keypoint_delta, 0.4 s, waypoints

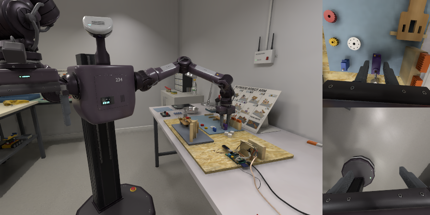R -274 112 321, 0 100 0, -73 0 -68, 110. L 405 355 978, 0 100 0, 97 0 22, 33. Base. Camera 410, -1 23 97, 100 3 0

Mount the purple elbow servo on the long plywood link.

R500500500500500500500500500 L500500500467501493531501508 B500500500
